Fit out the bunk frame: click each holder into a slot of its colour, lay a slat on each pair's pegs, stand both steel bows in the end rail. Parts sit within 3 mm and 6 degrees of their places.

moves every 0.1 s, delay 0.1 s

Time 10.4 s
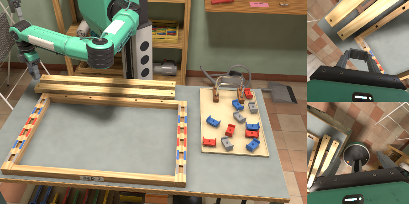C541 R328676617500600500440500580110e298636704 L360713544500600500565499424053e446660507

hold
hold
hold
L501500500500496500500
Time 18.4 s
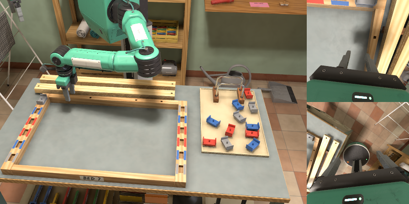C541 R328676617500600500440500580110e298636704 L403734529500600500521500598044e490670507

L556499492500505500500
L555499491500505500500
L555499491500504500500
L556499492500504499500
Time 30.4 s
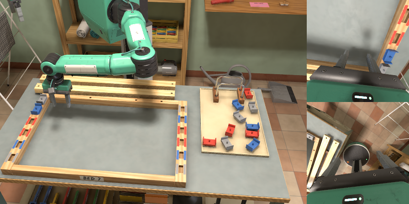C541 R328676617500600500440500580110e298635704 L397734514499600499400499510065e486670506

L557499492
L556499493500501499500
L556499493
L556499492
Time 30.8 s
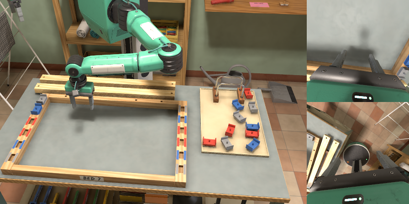C541 R328676617500600500440500580110e298635704 L424734510500600500401500511068e516671518

L556499493
L557499493500501500500
L557499493e543502539
L557499492e539505540
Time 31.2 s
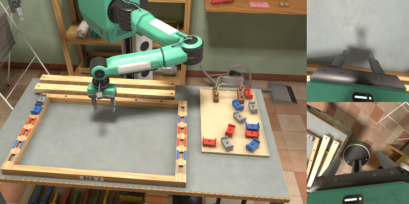C541 R328676617500600500440500580110e298635704 L445734507500600500401500511068e532671529

L556499493e535503540
L557499493500501499500e531503540
L557499493
L557499492
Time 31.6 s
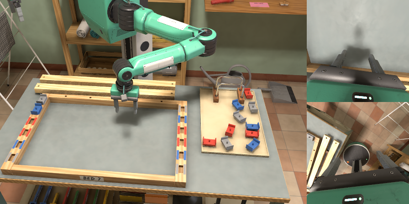C541 R328676617500600500440500580110e298635704 L469734504500600500401500513068e548673547

L556499492
L556499493e518501536
L556499493500501500500e516503535
L556499493e512500530
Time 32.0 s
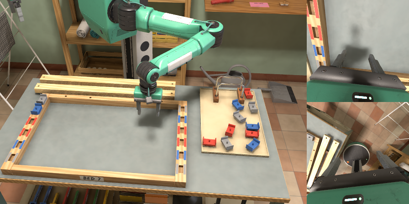C541 R328676617500600500440500580110e298636704 L493734500500600500401500513068e558673564

L557499492e510498527
L557499492e508499524
L557498493499501499500e506501521
L557498493e505499518
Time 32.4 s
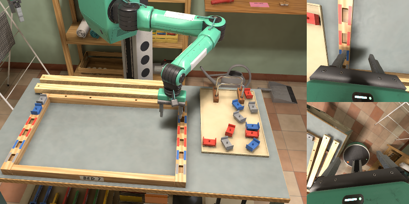C541 R328676617500600500440500580110e298636704 L520734496500600500401500514068e563673578

L556499493e504499515
L556499492e502500509
L557499492500501500500e502501508
L557499493e500500503
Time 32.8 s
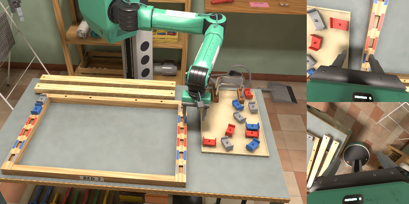C541 R328676617500600500440500580110e298636704 L543734493500600500401500515068e565673583

L557499493e500501500
L556499493e499500495
L556500493500501499500e498501492
Re500501499 L556498492e497499489
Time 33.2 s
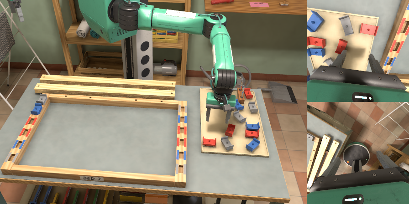C541 R328676617500600500440500580110e298636704 L564734490499600501401499516068e565673583

L557499492e496501485
L556499492e495501480
Re500499499 L552501492e493502477
L545506494499501499500
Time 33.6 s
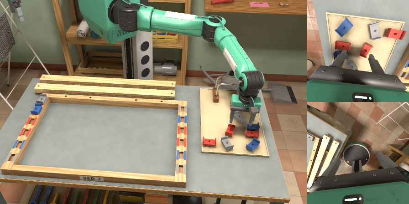C541 R328677617500600500440500580110e298636704 L588735487499600501401499516068e563673577

L530510496
L516513498
L506508499500500499500
hold
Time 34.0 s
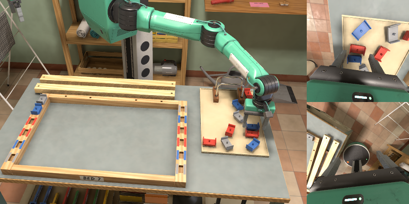C541 R328676617500600500440500580110e298636704 L599739485500600501401500517068e560676569

hold
hold
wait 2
L499499501
hold
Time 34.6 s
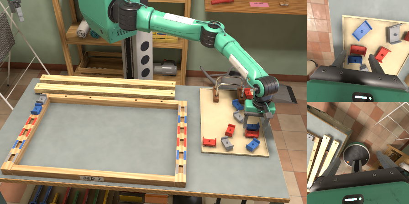C541 R328676617500600500440500580110e298636704 L599739485500600501401500517068e560676569

hold
hold
L500508501
L500518501500501500500
L500521501
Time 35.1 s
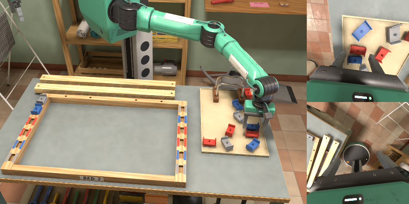C541 R328676617500600500440500580110e298636704 L599742485500600501402500517068e560677569

L501516501
L500508501
hold
hold
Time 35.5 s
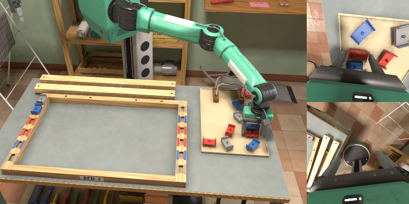C541 R328676617500600500440500580110e298636704 L599748485500600501402500518068e560679568

L500499502500500500460
L501499502500500500460
L501499501500500500460
L500499501499500500490
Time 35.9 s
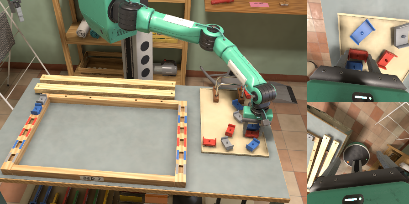C541 R328676617500600500440500580110e298636704 L599748485500600501402500518053e560679568

L500499501499500500490
L500499501500500500490
hold
hold
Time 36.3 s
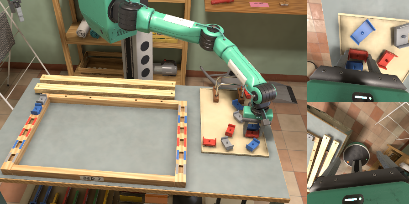C541 R328676617500600500440500580110e298636704 L599748485500600501402500518053e560679568

hold
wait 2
L500486502e501498502
L497473502
L485463503500502500500
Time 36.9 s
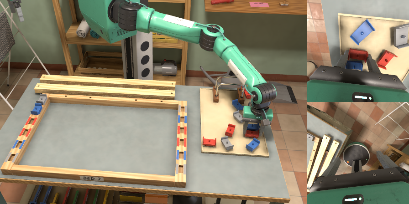C541 R328676616500600500440500580110e298636704 L599746485500600501402500518053e560679569

L471461504500505500500
L456472505500508500500
L447486506500510501500e506495517
L443496505500510501500e504501513
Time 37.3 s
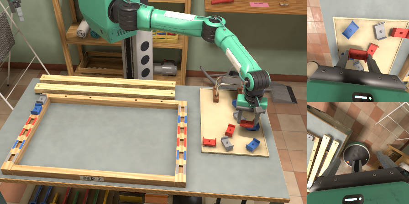C541 R328676617500600500440500580110e298636704 L588732486501600500403501524053e563672575

L442499505500510501500e503502510
L441499506500510501500e501500505
L441499506500511501500e501500502
L441499506500511501500e499501498
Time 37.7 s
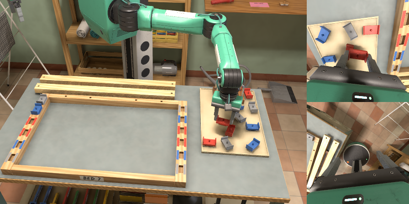C541 R328676617500600500440500580110e298636704 L564731488501600500408501538053e564672581

L441500505500511501500e499501494
L441500505500510501500e497500491
L442500506500510501500e496502486
L442499505500510501500e495501483
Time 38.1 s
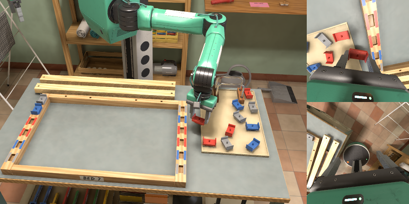C541 R328676617500600500440500580110e298636704 L539732489501600500415501552053e564671579

L442499506500510500500e494500480
L442499506500511500500e492500477
L442499506500511500500e490500473
L442499505500510501500e487501469
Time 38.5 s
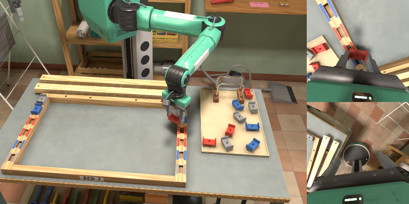C541 R328676617500600500440500580110e298636704 L512732491501600500425501566053e560671569

L442499506501510501500e486501468
L442498506500510501500e483501466
L442498506500510500500e480500463
L442499506500511500500e477500461
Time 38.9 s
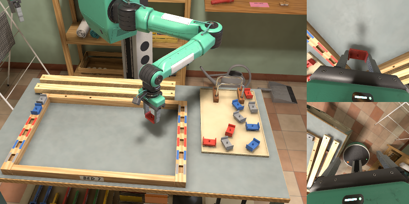C541 R328676617500600500440500580110e298636704 L487732493501600500435500576053e553672554

L442499506500511500500e473500460
L442499506500510501500e470500460
L443499506500510501500e467499460
L443499506500510501500e463499461
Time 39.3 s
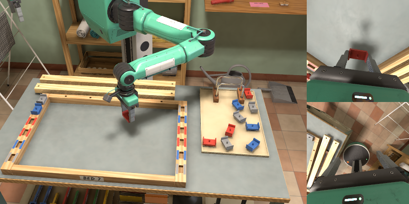C541 R328676617500600500440500580110e298636704 L465732494501600500446500584053e545672542

L442498506500510500500e460499461
L442498506500510500500
L442499505500511500500
L443499506500511501500
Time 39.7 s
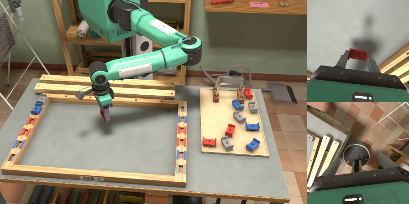C541 R328676617500600500440500580110e298636704 L441732496501600501459500591053e528671526

L443499506499510501500
L443498506499510501500
L442498506500510500500
L442498506500510500500e444498479
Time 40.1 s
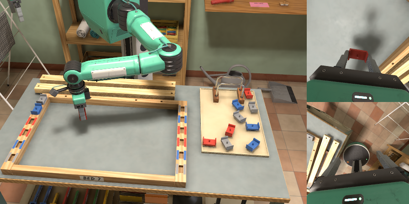C541 R328676617500600500440500580110e298636704 L416732498501600500474500597053e508671513

L442499506500510500500e442498482
L442498505499511501500e442498487
L443499506499511501500e442500491
L442498506500510501500e441500494
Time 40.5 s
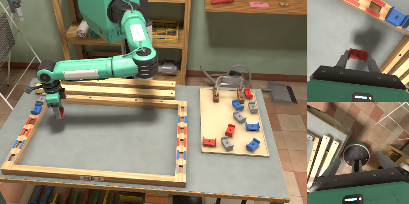C541 R328676617500600500440500580110e298636704 L389732500501600500491500600053e478671505

L444500506500510500500e441501498
L448505505499509500500
L456511505499508501500
L472515504500505501500
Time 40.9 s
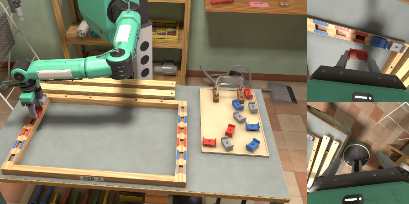C541 R328676617500600500440500580110e298636704 L368733501502600500503500600053e460671505

L488515502
L498510500
hold
hold
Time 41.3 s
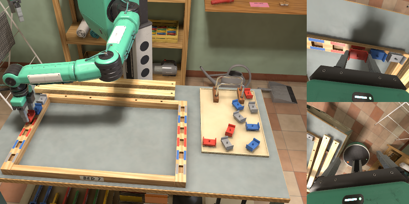C541 R328676617500600500440500580110e298636704 L360739502501600500508500600053e453674506

hold
L500499501
hold
L501500501500501500500
L501501501
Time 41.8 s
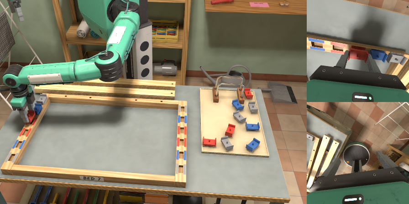C541 R328676617500600500440500580110e298636704 L360739502501600500508500600053e453674506

L501503501
L500505501
L500507501
L501508501
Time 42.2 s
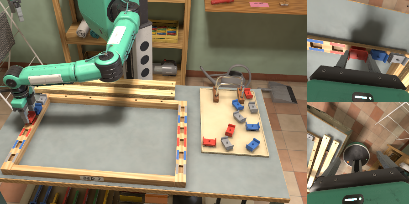C541 R328676617500600500440500580110e298636704 L360741502501600500509500600053e452674506

L500511501
L500517501
L500518501
L500518501
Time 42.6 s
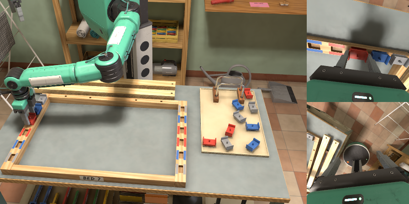C541 R329676617500600499440500580110e298636704 L360743502501600500509500600053e452676506

L500510501
L501501501
L501497501
hold
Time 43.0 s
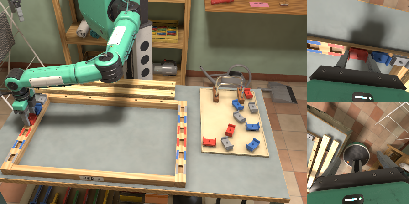C541 R328677617500600500440500580110e298636704 L360744502501600500509500600053e452676506

L500496501
hold
hold
L501498501500500500500
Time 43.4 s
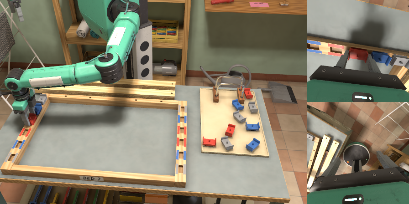C541 R328676617500600500440500580110e298636704 L360744502501600500509500600053e452676506

hold
hold
hold
L501499501
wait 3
L501499501500500500510
L501499501500500500506
hold
hold
